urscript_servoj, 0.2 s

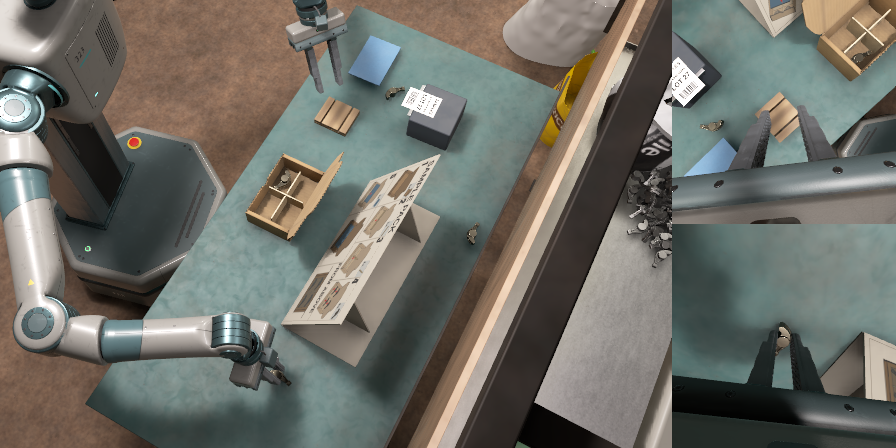R joints 73 63 -72 82 -102 77 -162, 684 -539 24, 26 0 -97, 0 100 0, 19. L joints 82 43 -70 113 -98 82 21, 624 134 150, 28 -31 -91, -75 -66 0, 40. Torso joints 612. Base. Camera 887 -830 1539, -10 40 -91, 97 25 1
servoj([1.2696, 1.1072, -1.2534, 1.4360, -1.7878, 1.3440, -2.8284]) # right
rq_move(217) # right
servoj([1.4397, 0.7493, -1.2239, 1.9805, -1.7181, 1.4347, 0.3601]) # left
rq_move(176) # left
set_torso([0.612])
set_base([0.000, 0.000, 0.0000])

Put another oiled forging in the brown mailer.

servoj([1.3286, 1.1257, -1.2314, 1.5222, -1.8048, 1.4214, -2.6957]) # right
rq_move(232) # right
servoj([1.4396, 0.7502, -1.2236, 1.9817, -1.7181, 1.4345, 0.3605]) # left
set_base([0.000, 0.000, 0.0001])
